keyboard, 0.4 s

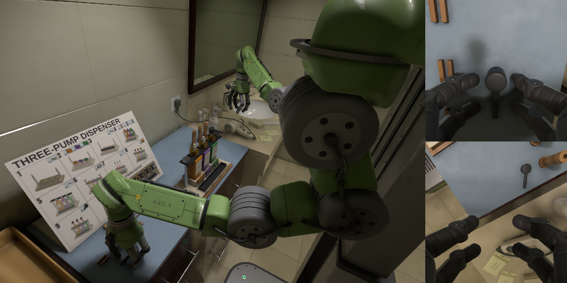R 161 423 1024, -1 100 0, -55 0 83, 36, tips 19 -26 147, 18 26 146, -18 27 146, -18 -26 147. L -190 617 353, 0 100 0, 88 0 -48, 36, tips 18 26 147, 18 -26 147, -18 -26 147, -18 26 146. Base. Camera 650, 4 52 85, 100 -8 0

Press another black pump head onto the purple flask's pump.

L> x9 thumb 0 -5 0 index 0 5 0 middle 0 5 0 ring 0 -5 0
